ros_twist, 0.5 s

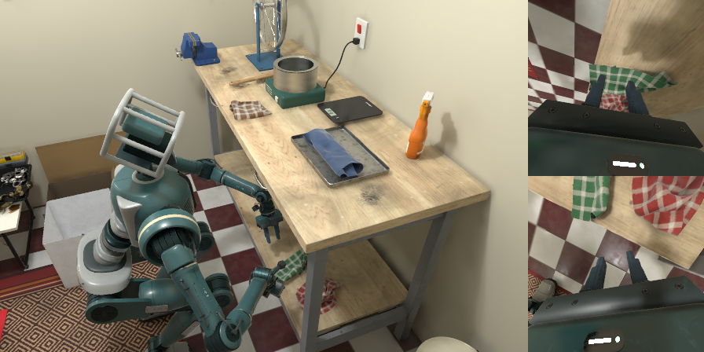R 388 -196 345, 29 29 -91, 63 -78 -4, 37. L 486 52 362, 6 -37 -93, 99 17 0, 38. Base. Camera 42 -1081 1647, 27 75 -61, 94 -34 -1

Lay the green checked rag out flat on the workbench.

right_twist: {linear: {x: 0.016, y: 0.043, z: -0.004}, angular: {x: -0.08, y: 0.19, z: -0.59}}
right_gripper: {position: 0.037}
left_twist: {linear: {x: 0.013, y: 0.089, z: -0.005}, angular: {x: 0.00, y: 0.00, z: 0.00}}
left_gripper: {position: 0.038}
cmd_vel: {linear: {x: 0.000, y: 0.000}, angular: {z: 0.000}}
